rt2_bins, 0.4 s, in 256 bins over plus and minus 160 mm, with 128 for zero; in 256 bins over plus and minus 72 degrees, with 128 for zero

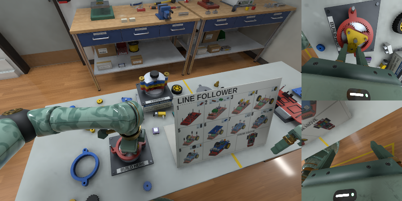R 298 -496 115, -11 0 -99, 1 -100 0, 110. L 330 63 73, 1 -1 -100, 100 -8 1, 27. Base. Head 0 50. Camera 144 0 567, 64 0 -77, 0 -100 0

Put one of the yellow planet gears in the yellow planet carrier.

0 128 128 128 128 128 128 0 128 128 128 129 128 128 158 128 128 128 128 128
